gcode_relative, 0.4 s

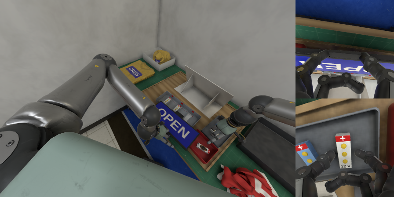R 471 -321 34, 0 0 -100, -70 72 0, 37, tips 0 -28 145, 23 104 128, 0 26 147, -23 -22 97. L 366 8 72, 43 -30 -85, 53 85 -3, 56, tips 0 37 145, 23 -104 128, 0 -36 148, -23 22 97. Base. Camera 134 30 665, 58 19 -80, 31 -95 0

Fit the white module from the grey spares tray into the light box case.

T1 G91 G1 X0.0 Y0.0 Z0.0 A0.0 B0.0 C0.0 S7.4
T1 M100 (thumb) 0.0 8.7 0.3
T1 M100 (middle) 0.0 -13.5 -1.6
T2 G91 G1 X0.0 Y0.0 Z0.0 A0.0 B0.0 C0.0 S41.1
